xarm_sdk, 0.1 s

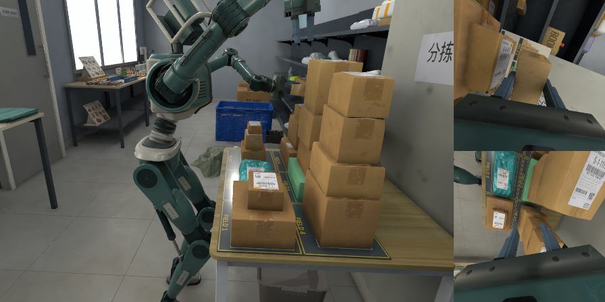R 488 -181 1336, 18 4 -98, 87 46 18, 44. L 564 279 1104, 97 18 -14, 12 14 98, 55. Base. Camera 281 -1242 1307, -4 94 -34, 100 5 3
right.set_servo_cartesian([487.7, -180.7, 1336.2, 169.8, 2.6, 117.5])
right.set_gripper_position(340)
left.set_servo_cartesian([564.2, 279.3, 1104.2, 98.2, 6.5, 101.4])
left.set_gripper_position(421)
base.move(0.0, 0.0, 0.0)

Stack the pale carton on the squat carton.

right.set_servo_cartesian([487.6, -180.8, 1336.3, 169.8, 2.6, 117.5])
left.set_servo_cartesian([567.4, 281.3, 1097.5, 96.4, 2.0, 96.0])
left.set_gripper_position(345)
